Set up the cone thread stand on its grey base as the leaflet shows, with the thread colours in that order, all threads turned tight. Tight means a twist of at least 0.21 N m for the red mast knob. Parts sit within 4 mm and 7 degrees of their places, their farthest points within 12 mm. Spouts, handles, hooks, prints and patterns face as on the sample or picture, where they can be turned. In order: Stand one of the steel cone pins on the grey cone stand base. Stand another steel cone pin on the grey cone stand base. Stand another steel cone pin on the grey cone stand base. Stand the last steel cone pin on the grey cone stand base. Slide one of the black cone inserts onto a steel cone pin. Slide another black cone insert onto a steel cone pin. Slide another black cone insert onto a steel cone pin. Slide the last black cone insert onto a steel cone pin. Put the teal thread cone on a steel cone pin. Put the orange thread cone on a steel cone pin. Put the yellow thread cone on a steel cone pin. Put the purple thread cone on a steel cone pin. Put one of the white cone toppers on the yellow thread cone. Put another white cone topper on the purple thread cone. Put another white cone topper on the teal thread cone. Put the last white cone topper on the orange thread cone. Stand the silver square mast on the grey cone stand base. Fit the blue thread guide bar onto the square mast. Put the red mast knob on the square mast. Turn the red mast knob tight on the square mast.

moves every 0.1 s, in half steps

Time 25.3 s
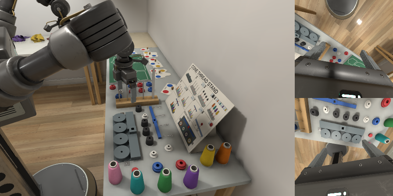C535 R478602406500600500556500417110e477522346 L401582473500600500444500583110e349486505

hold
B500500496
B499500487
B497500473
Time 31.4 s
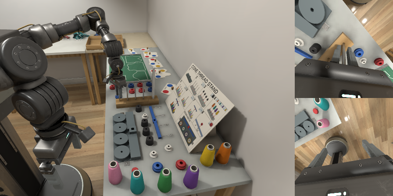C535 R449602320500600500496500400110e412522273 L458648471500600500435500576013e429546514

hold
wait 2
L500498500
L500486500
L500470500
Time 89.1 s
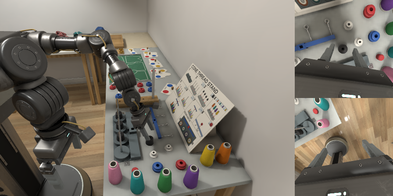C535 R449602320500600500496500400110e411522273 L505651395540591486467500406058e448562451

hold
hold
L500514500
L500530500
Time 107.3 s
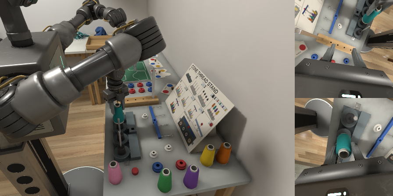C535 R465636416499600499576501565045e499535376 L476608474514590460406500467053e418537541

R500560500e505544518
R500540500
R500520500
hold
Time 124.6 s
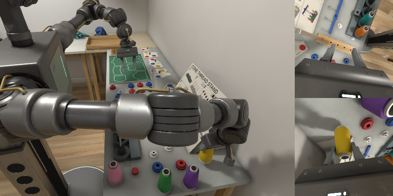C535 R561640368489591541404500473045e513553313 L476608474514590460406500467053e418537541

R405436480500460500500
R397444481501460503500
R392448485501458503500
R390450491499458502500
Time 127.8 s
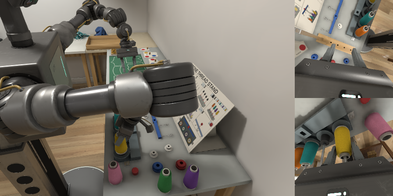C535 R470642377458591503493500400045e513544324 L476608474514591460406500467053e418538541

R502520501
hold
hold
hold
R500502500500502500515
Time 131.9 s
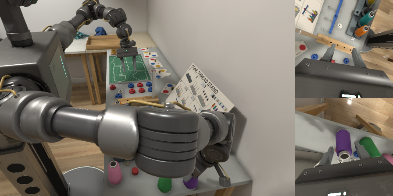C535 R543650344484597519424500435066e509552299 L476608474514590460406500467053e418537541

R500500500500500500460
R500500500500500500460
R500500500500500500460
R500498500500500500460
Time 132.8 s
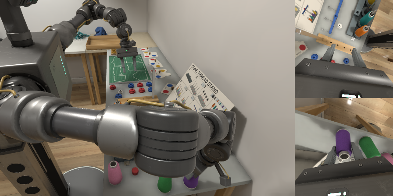C535 R544648344484597519424500435045e509551299 L476608474514591460406500467053e418537541

R480440515500494500500
R459432528500488500500
R440432542500486500500
R428438550500484500500e485452497
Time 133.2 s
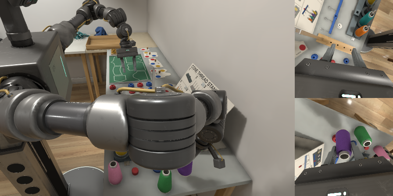C535 R535635350483597518429500430045e506543297 L476608474514590460406500467053e418537541

R422444556500484500500
R420448557501484503500
R418450558501484503500
R417454560499482502500
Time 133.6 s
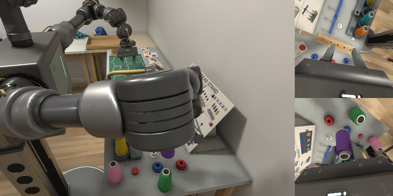C535 R518625361481597515437500422045e504535299 L476608474514591460406500467053e418537541

R417454560500482500500
R415456561502484501500
R415458561502484501500e499466538
R414462560501484503500e499464548
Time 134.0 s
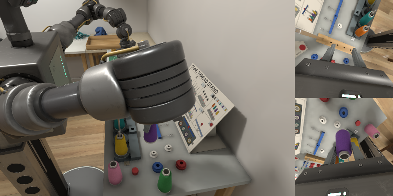C535 R501616373480597513447500415045e504528305 L476608474514591460406500467053e418537541

R414464560499484502500e499464555
R413466562500484500500e499468559
R413468564502484501500e498470564
R414472563502484501500
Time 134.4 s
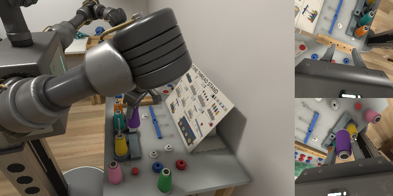C535 R484609386478597511457500410045e503521317 L476608474514591460406500467053e418537541

R415480561502484501500
R422488556500486500500
R437502544499488502500
R459514528502492501500
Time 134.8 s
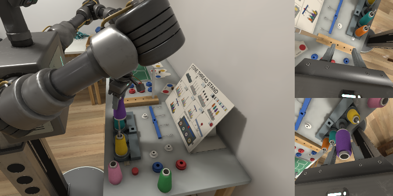C535 R469608396477597508466499406045e502518332 L476608474514590460406500467053e418537541

R481514514502496501500
R496506502
hold
hold
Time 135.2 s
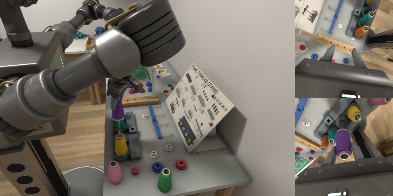C535 R468610397477597509466500406045e503519335 L476608474514591460406500467053e418537541

hold
R499518502
R500540500
R500566500e520542523
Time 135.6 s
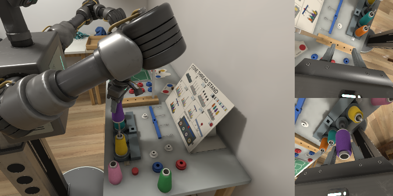C535 R468615397477597508467500406045e505522336 L476608474514590460406500467053e418537541

R501580498e523552527
R500590500e526566530
R500592500e526574530
R500588500e522572525
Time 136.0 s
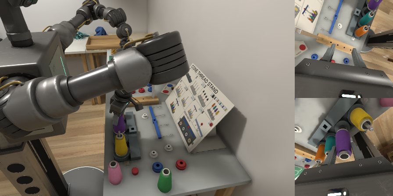C535 R468633397477597508467500406045e510535342 L476608474514590460406500467053e418537541

R500578500
R500562500
R499542497
R499520497
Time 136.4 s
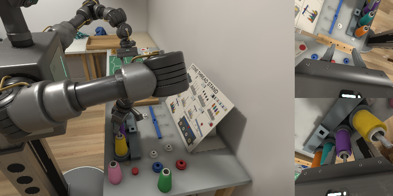C535 R468645397477597508466500406045e512546346 L476608474514590460406500467053e418538541

R500506500
hold
hold
R500502500500500500515
hold
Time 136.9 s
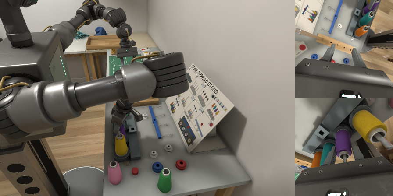C535 R468645397477597508466500406047e512547346 L476608474514590460406500467053e418538541

hold
hold
R500496500
R500480500
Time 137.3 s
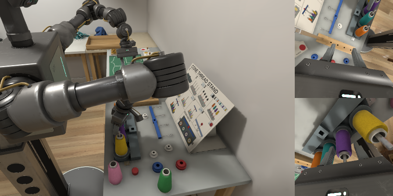C535 R468645397477597508466500406060e512547346 L476608474514590460406500467053e418538541

R500458500
R500430500502502501500
R500406500501504503500e482424469
R502392501501506506500e475416462
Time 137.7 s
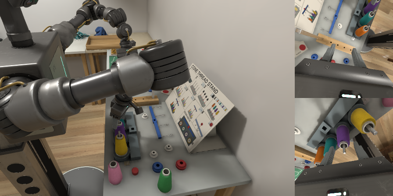C535 R468632397476597509465500406060e510536342 L476608474514590460406500467053e418537541

R507390504501506506476e470416458
R514390507502506504500
R527392511502506504500
R543400515501506506500
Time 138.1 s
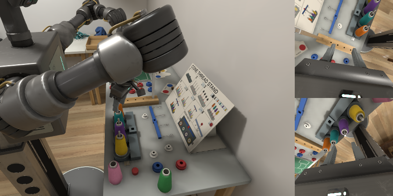C535 R471610398474596512461501408040e504521333 L476608474514590460406500467053e418537541

R561412517501506506500
R581430516502506504500
R596452514502506504500
R608478505501506503500e495492504
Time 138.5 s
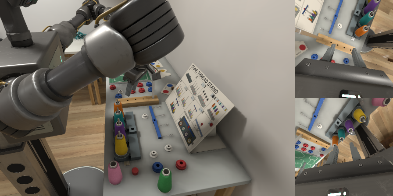C535 R486595402471595514457500410036e501515328 L476608474514590460406500467053e418537541

R608500493501506503500e502502508
R605522479501506503500e509516501
R599540471502506504500e517528497
R591560462502506504500
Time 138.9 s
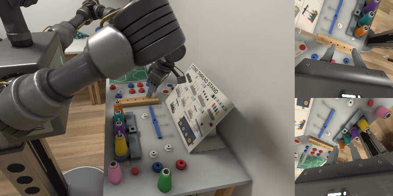C535 R507598399469594516453500411036e502518329 L476608474514590460406500467053e418538541

R578570459503506502500
R564582459502506501500
R553590461502506501500
R541600467501506503500
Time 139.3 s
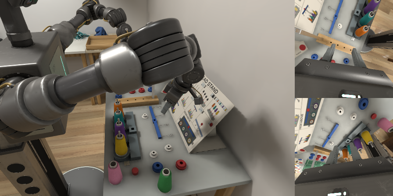C535 R521613391468593519450500413036e507528327 L476608474514590460406500467053e418537541

R531606472502506504500
R522608481503506502500
R513610487503506502500
R507606493502506501500
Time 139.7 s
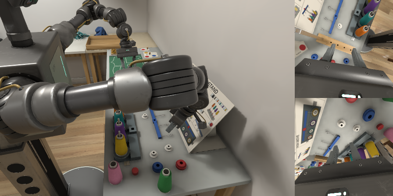C535 R526635387466591522447500415036e512543326 L476608474514591460406500467053e418537541

R502600497502506501500
R500582500502506501500
R500556500502504501500
R500530500
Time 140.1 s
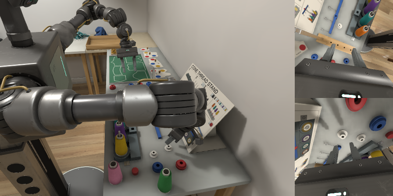C535 R526652386465591524444500417036e515555327 L476608474514590460406500467053e418537541

hold
hold
hold
hold
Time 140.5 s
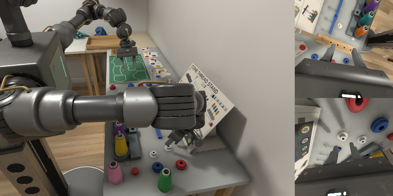C535 R527654386465591524443500418036e515556327 L476608474514590460406500467053e418537541

R498520499
R498542499
R498552499
R500544500
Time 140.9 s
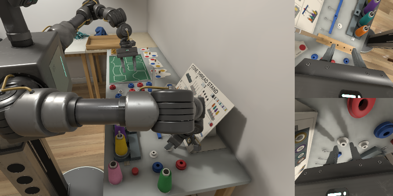C535 R526661386465591524443500418036e515561328 L476608474514591460406500467053e418537541

R500524500
R500510500
hold
R500500500500500500464
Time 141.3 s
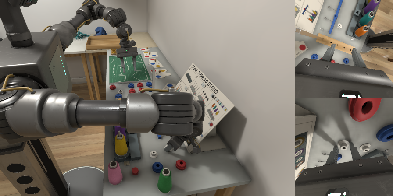C535 R526664386465591524443500418036e515563329 L476608474514590460406500467053e418537541

hold
hold
hold
hold
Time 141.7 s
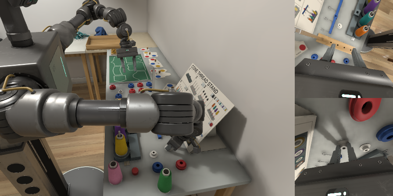C535 R526664386465591524443500418021e515563329 L476608474514590460406500467053e418537541

hold
R500496500
R500480500
R496458499
R481432497500492500500
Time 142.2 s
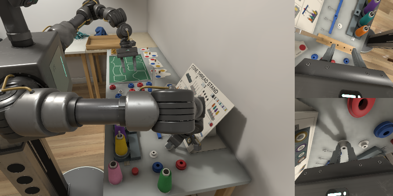C535 R526658386465591524444500417021e515560328 L476608474514590460406500467053e418537541

R460416492500482500500
R437412489499476502500
R420418487499476502500
R409424485499476502500
